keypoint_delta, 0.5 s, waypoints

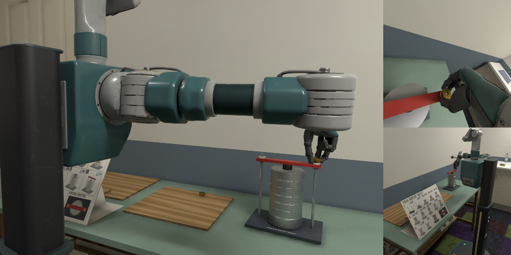R 396 171 827, 0 100 1, 92 0 40, 17, tips 16 28 124, 24 59 125, 6 62 125, -10 40 65, -21 39 58. Base. Camera 416, 0 10 100, 100 -2 0

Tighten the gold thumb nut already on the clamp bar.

R502501499513500520484501478t503529489i497486494m500484492r500500494l500500495 B500500500
